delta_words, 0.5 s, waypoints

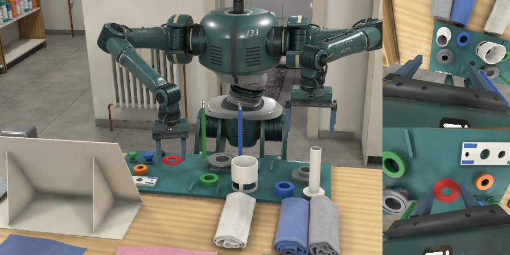R -94 819 1643, 0 100 0, -100 0 -3, 63. L 311 681 1519, 0 100 0, -98 0 22, 110. Base. Camera 886, -2 40 92, 100 4 0

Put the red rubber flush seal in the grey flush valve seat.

R right 4 up 44 near 4 ccw 3 close 10 L right 0 B500500500
